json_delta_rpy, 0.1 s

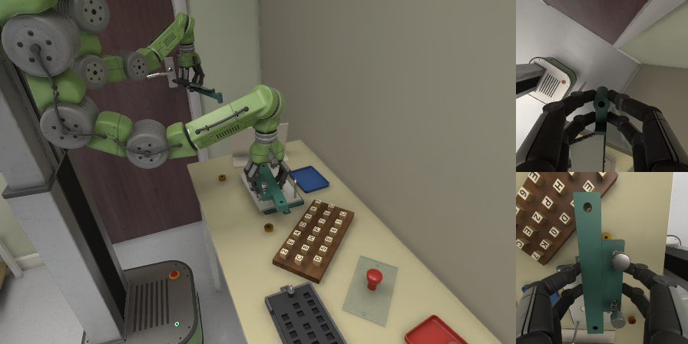R 522 -205 933, -1 0 -100, -100 -1 1, 51, tips 18 -33 146, 18 34 146, -18 34 146, -18 -33 146. L 378 490 1009, 0 0 -100, 83 56 0, 11, tips 19 13 145, 18 -14 145, -18 -14 145, -18 13 146. Base. Camera 327 -963 1514, 18 81 -57, 97 -24 -4

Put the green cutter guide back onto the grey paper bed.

{"right": {"position": {"x": 11.6, "y": 19.5, "z": 4.1}, "rotation": {"roll": -0.1, "pitch": -0.1, "yaw": 0.9}, "grip": 0.28}, "left": {"grip": 0.00}}
